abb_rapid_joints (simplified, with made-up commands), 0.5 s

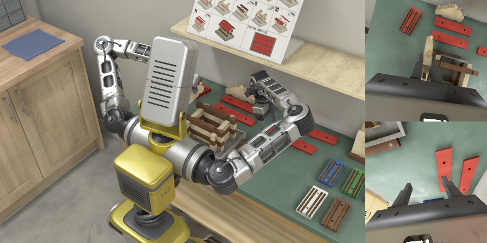R joints 113 25 -112 88 -77 95 -32, 474 -162 95, -1 -30 -95, 100 0 -1, 75. L joints 135 46 -107 127 -83 82 81, 396 158 190, 46 5 -89, 6 -100 -2, 17. Torso joints 330. Base. Camera -650 -665 1198, 57 48 -66, 62 -79 -4
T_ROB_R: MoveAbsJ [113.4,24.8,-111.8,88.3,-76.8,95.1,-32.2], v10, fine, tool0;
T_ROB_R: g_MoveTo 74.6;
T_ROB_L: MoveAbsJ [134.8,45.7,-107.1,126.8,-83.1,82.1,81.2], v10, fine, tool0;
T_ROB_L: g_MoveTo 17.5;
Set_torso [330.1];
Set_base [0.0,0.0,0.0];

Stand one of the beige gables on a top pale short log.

T_ROB_R: MoveAbsJ [106.7,24.2,-113.2,63.5,-82.5,91.8,-56.6], v300, fine, tool0;
T_ROB_R: g_MoveTo 74.7;
T_ROB_L: MoveAbsJ [134.9,39.3,-103.0,131.5,-81.4,80.0,89.7], v150, fine, tool0;
T_ROB_L: g_MoveTo 0.4;
